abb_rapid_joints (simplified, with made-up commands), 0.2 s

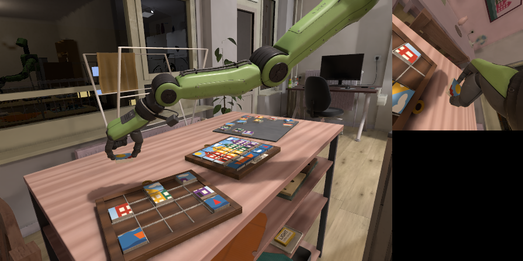R joints 40 26 44 -43 -7, 661 -502 105, 0 -42 -91, 98 -16 8, 25, tips 15 19 124, 14 73 125, 7 45 62, -10 42 56. Torso joints 853. Base. Camera 798 87 335, -52 -80 -29, -83 55 -5
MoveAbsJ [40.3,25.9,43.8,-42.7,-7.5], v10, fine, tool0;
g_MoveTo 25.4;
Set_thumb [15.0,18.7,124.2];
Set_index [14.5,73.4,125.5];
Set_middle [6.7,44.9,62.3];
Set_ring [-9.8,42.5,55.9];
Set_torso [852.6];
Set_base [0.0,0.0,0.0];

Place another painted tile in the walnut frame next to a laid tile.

MoveAbsJ [40.2,26.0,44.0,-42.8,-7.4], v300, fine, tool0;
g_MoveTo 10.5;
Set_thumb [15.8,31.2,122.2];
Set_index [15.9,61.5,123.5];
Set_middle [6.7,44.9,62.2];
Set_ring [-9.8,43.5,55.9];
Set_base [0.0,0.0,3.7];
